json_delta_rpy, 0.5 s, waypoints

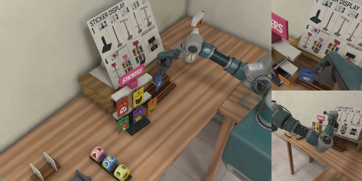R 617 -167 231, 2 31 -95, 99 10 5, 0, tips 15 38 125, 17 54 126, 6 43 69, -9 41 62, -21 40 56. Base. Camera -74 661 1209, 50 -48 -72, -70 -72 -1

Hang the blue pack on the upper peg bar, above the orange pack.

{"arm": {"position": {"x": -82.4, "y": 52.8, "z": 32.0}, "rotation": {"roll": 2.0, "pitch": -7.2, "yaw": -5.7}, "thumb": {"thumb_x": 1.2, "thumb_y": 6.1, "thumb_z": -2.0}, "index": {"index_x": 0.7, "index_y": -5.2, "index_z": -1.9}, "middle": {"middle_x": 0.0, "middle_y": 0.0, "middle_z": 0.6}, "ring": {"ring_x": -1.0, "ring_y": 1.0, "ring_z": -1.0}, "little": {"little_x": 0.0, "little_y": 1.0, "little_z": -1.0}}, "base": {"forward": 0.0, "left": 0.1, "turn_left": 0.0}}
